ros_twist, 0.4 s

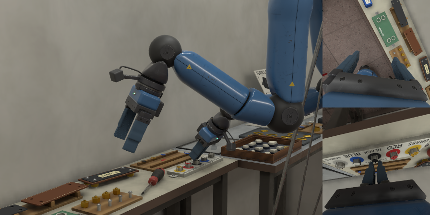R 453 -219 44, 61 -13 -78, 22 98 0, 12. L 402 401 231, 37 21 -91, 63 -77 8, 94. Base. Camera -159 1486 504, 39 -91 -16, -92 -40 -1

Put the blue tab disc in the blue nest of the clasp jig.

right_twist: {linear: {x: 0.019, y: -0.027, z: 0.034}, angular: {x: 0.02, y: 0.06, z: 0.00}}
right_gripper: {position: 0.012}
left_twist: {linear: {x: 0.000, y: 0.000, z: 0.000}, angular: {x: 0.00, y: 0.00, z: 0.00}}
left_gripper: {position: 0.094}
cmd_vel: {linear: {x: 0.000, y: 0.000}, angular: {z: 0.000}}
